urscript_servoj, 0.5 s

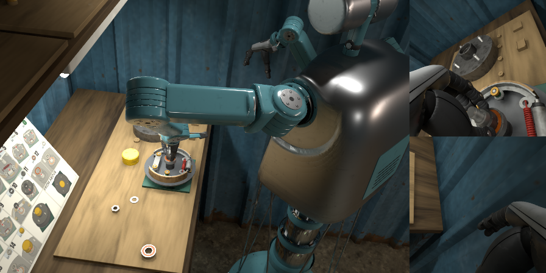R joints 37 18 -24 127 16 -115 32, 454 -171 253, 0 0 -100, 100 0 0, 96, tips 15 -12 123, 21 106 124, 4 106 125. L joints -62 119 20 125 10 -31 98, 390 289 106, 0 -3 -100, -95 30 -1, 22, tips 15 -27 124, 24 -65 126, 7 -64 125. Torso joints 405. Base. Camera -364 869 962, 56 -54 -63, -65 -76 7
servoj([0.6456, 0.3064, -0.4109, 2.2102, 0.2814, -2.0109, 0.5666]) # right
rq_move(0) # right
set_thumb([0.015, -0.012, 0.123]) # right
set_index([0.021, 0.106, 0.124]) # right
set_middle([0.004, 0.106, 0.125]) # right
servoj([-1.0749, 2.0744, 0.3473, 2.1882, 0.1665, -0.5387, 1.7022]) # left
rq_move(197) # left
set_thumb([0.015, -0.027, 0.124]) # left
set_index([0.024, -0.065, 0.126]) # left
set_middle([0.007, -0.064, 0.125]) # left
set_torso([0.405])
set_base([0.000, 0.000, 0.0000])

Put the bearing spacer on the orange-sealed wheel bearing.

rq_move(174) # left
set_thumb([0.015, -0.023, 0.125]) # left
set_index([0.024, -0.069, 0.126]) # left
set_middle([0.007, -0.068, 0.125]) # left
set_base([0.000, 0.000, 0.0003])
